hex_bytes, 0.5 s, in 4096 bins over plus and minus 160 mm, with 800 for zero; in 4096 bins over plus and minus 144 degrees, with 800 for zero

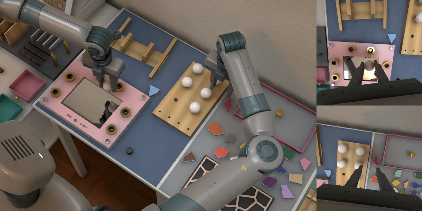R 193 1339 771, -1 100 0, 82 0 -58, 52. L -193 1346 795, 0 100 0, 92 0 -40, 37. Base. Camera 2226, -1 88 47, 100 2 0

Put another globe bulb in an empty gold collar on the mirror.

A0365184A80080080097F61E27481E8008047BBBD9800800800
